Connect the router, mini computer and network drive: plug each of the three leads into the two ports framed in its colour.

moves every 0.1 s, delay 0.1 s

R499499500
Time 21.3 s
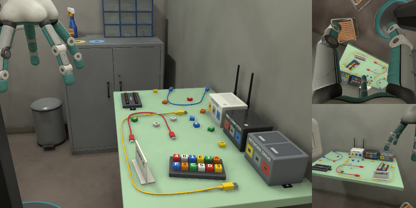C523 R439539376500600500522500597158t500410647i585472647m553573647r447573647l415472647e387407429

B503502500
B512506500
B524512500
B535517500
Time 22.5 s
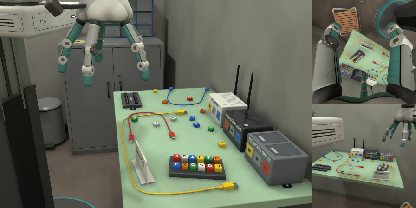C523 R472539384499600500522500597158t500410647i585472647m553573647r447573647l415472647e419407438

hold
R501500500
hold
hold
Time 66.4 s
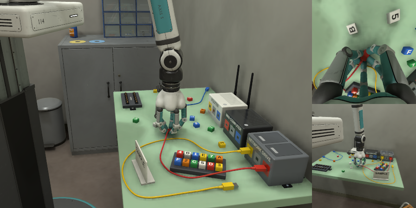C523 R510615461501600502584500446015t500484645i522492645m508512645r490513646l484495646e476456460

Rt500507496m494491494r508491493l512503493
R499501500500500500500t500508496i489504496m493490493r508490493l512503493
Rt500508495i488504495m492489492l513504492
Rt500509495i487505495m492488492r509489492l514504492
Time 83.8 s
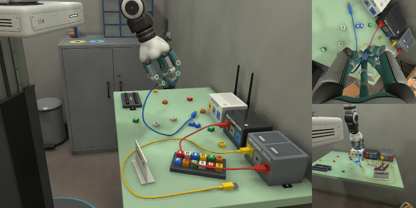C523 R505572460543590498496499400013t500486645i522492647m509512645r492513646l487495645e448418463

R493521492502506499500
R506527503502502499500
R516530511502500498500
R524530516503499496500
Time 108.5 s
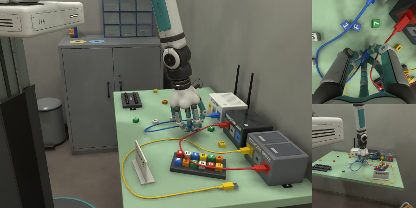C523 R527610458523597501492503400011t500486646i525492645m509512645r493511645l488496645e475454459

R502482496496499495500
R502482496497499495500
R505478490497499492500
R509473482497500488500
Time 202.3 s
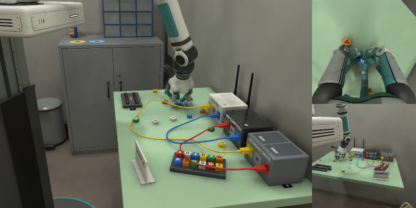C523 R522615527496590543597514481024t500481644i517495643m510514643r489521644l480491644e477469487

Rt500487502i515495503m510513503r491507502l489499502
R499500499r491507503l488499503
Rr491507503l488499503
Rr491508503l488499503
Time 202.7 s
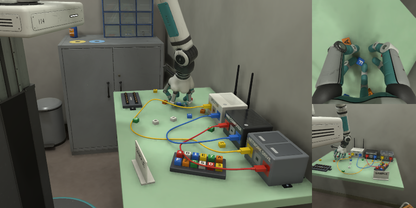C523 R522615528496590544597514481046t500467646i531490647m519526647r485523644l474490644e477469487

Rt500499500r491508503l487499503
Rr491509504l487499504
Rr491509504l487499504
R498502499r490509504l487499504
R498501499499500500500r490510504l486499504
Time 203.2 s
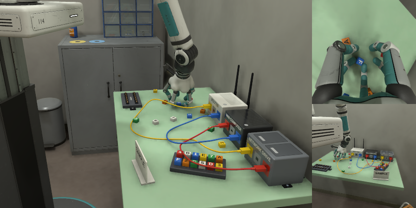C523 R522614528496590543597513481049t500466646i533489647m520527647r482525645l471489645e477469487

R498501500498500500500r490510504l486499504
R498501501498500500500l486500504
R497501502498500500500r491510504
R498501502498500500500l488499503
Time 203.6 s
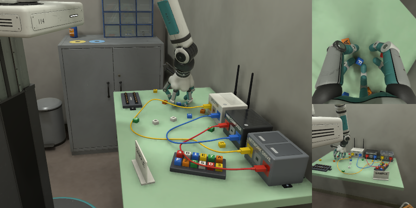C523 R522613528496591541597513480052t500466646i533489647m520527647r479527646l467490646e476468488

R498501501498500499500r494509503l489498503
R498502501
Rl491497502
Rr497507502l492497502
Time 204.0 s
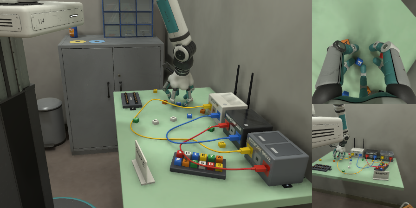C523 R522613529497592538597511480054t500466646i533489647m520527647r477529647l465491647e476466490

Rl493496502
Rr498506502l494496502
Rr499506502
R498501500501500501500l495496502
R498499500r500505502
R498495500r500504501l496497501
R499491500l498498500
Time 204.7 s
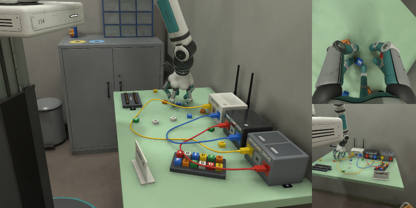C523 R522613529497592538597512480055t500466646i533489647m520527647r478531648l464489648e476466490

R499488499r502498499l503500499
R498487499r502495498l506502498
R499487499r502495498
R499490500
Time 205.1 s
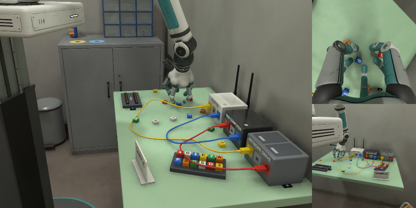C523 R522609529497592539597512480054t500466646i533489647m520527647r479531648l464488648e475463489

R499493500
Rl501501500
R499498499
hold
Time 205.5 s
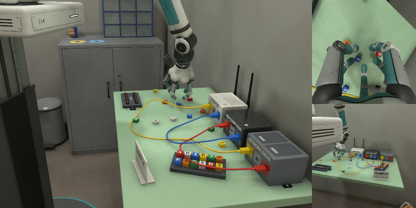C523 R522606529496592539597512480052t500466646i533489647m520527647r480528647l467490647e474460489

hold
R500499499498501500500
R501500499495502500500
R502500498492504500500
R502500498490505500500
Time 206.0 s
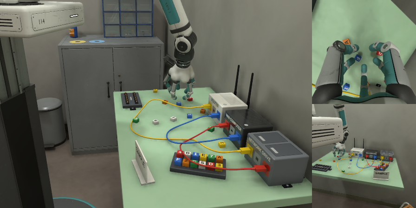C523 R523606529497594534597511477052t500466646i533489647m520527647r480528647l467490647e474460490

R503500497489506498500
R504500497489507497500
R504500497490508496500
R504501497490508495500
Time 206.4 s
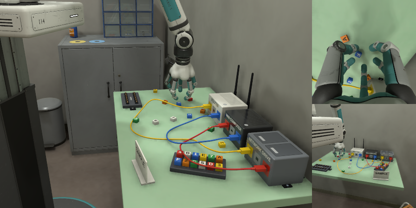C523 R525607527502598519594504467052t500466646i533489647m520527647r480528647l467490647e472459494

R504501497491509495500
R504500497493509494500
R504500496495509494500
R503501496496508494500
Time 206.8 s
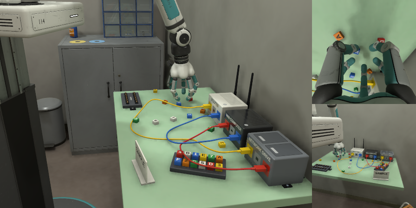C523 R527608526512599506589492455052t500466646i533489647m520527647r480528647l467490647e470459498

R502501497497506495500
R501500498499505496500
hold
R500499499499501499500
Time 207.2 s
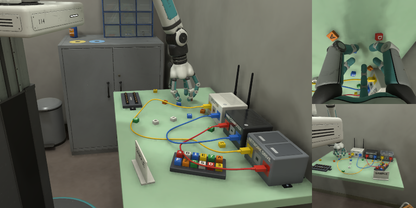C523 R529608525519598502584485448052t500466646i533489647m520527647r480528647l467490647e469459500

R499502499
R499507499
R499509499
R499509499
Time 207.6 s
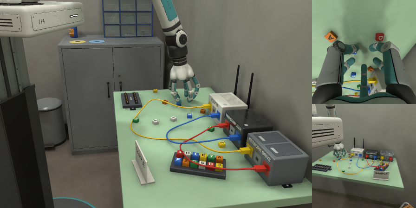C523 R529610525519598501584484448052t500466646i533489647m520527647r480528647l467490647e469461501

R499507500
R499506500
R499504499
R499503499t500501500i498501500m499499500r501498500l502500500
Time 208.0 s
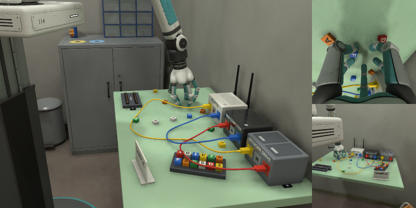C523 R529614525519598501584484448052t500466646i533489647m520527647r480528647l467490647e470464501

R498501499t500505500i495502500m497496500r503495500l505502500
R497500499t500508500i492503500m495493500r505493500l508503500
R496499499t500510500i495501500m497496500l505502500
R496499500t500504500i495501500m497496500r503496500l506501500
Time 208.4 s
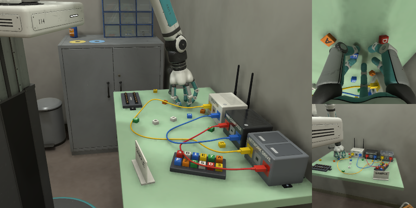C523 R528615525519598501584484448041t500472646i527491647m517523647r483523647l473492647e470465501

R497499500t500499500i498500499m499499499r501499499l502500499
R497499499t500501499i495502498m496495498r503496498l507501497
R497499499t500505497i493503496m495494496r504494496l508501496
Ri494502497m496495497r504495497
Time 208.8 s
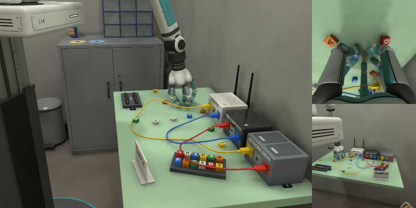C523 R527615525519598501584484448034t500474646i523492646m514519646r486520646l476494646e470464502

R498499500t500505498m498497498
R498499499l506499498
R498499499
Ri499500500
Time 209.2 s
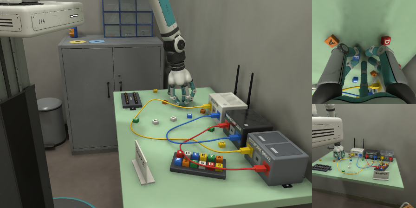C523 R527615525519598501584484448026t500476645i518494643m511516643r489516643l477496645e470464502

hold
hold
R499497499
R499495499
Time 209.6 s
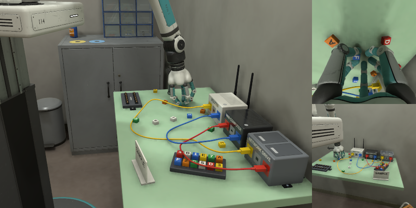C523 R527615525519598501584484448026t500476645i518494643m511516643r489516643l478497645e470464502

R499492499
R499490500
R499489500
R499488499
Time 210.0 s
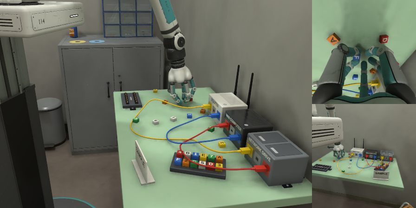C523 R527612525519598501584484448026t500476645i518494643m511516643r489516643l478497645e470462501

R499488499
R498490499
R499492500
R499493500
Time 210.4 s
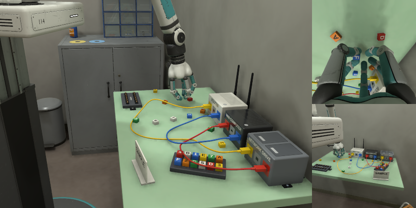C523 R527608525519598501584484448026t500476645i518494643m511516643r489516643l478497645e468458501

hold
hold
hold
R499497499500497500500
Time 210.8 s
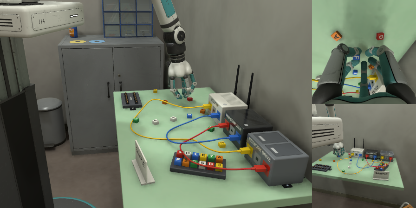C523 R527607525519598501584484448026t500476645i518494643m511516643r489516643l478497645e468457501

R499494498499494500500
R499490496498489501500
R499488494497485501500
R499488491497482502500
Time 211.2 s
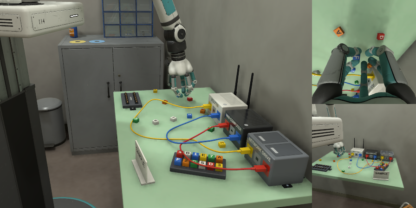C523 R527604524518598501590484459026t500476645i518494643m511516643r489516643l478497645e468455500

R498489487497481502500
R499491483497481503500
R498495480497482504500
R498497477498483504500
